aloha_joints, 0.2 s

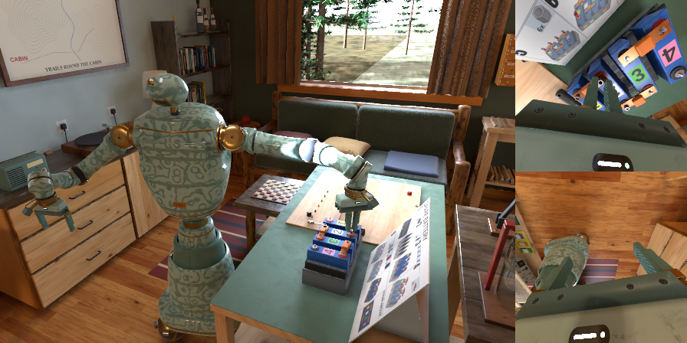R joints 14 52 5 115 164 164 124, 375 -429 48, -9 0 -100, 0 -100 0, 110. L joints 36 85 -16 63 122 -120 -144, 373 701 152, 1 0 -100, 35 -94 1, 12. Torso joints 307. Base. Camera 1380 574 802, -90 -17 -41, -17 98 -2
[0.623, 1.479, -0.273, 1.103, 2.134, -2.100, -2.517, 0.11, 0.239, 0.901, 0.083, 1.999, 2.864, 2.864, 2.161, 1.00, 0.307, 0.000, 0.000, 0.000]

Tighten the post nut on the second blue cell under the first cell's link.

[0.663, 1.485, -0.311, 1.102, 2.139, -2.107, -2.220, 0.11, 0.239, 0.901, 0.082, 1.999, 2.864, 2.865, 2.162, 1.00, 0.307, 0.000, 0.000, 0.000]
